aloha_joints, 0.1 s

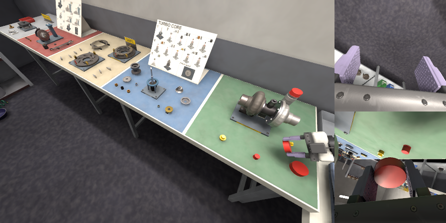R joints 95 87 -111 94 -42 57 -124, 453 -479 95, 28 68 -68, -86 -13 -49, 48. L joints 1 117 17 110 121 -96 26, 367 450 368, 0 0 -100, 0 -100 0, 94. Torso joints 333. Base. Head 0 52. Camera 235 0 596, 62 0 -79, 0 -100 0
[0.023, 2.035, 0.297, 1.922, 2.119, -1.682, 0.449, 1.00, 1.656, 1.514, -1.942, 1.644, -0.725, 0.999, -2.156, 0.51, 0.333, 0.000, 0.000, 0.000, 0.003, 0.908]

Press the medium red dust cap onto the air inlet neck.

[0.021, 2.036, 0.298, 1.921, 2.119, -1.682, 0.449, 1.00, 1.593, 1.507, -1.934, 1.468, -0.459, 1.075, -2.350, 0.41, 0.333, 0.000, 0.000, 0.000, 0.003, 0.908]
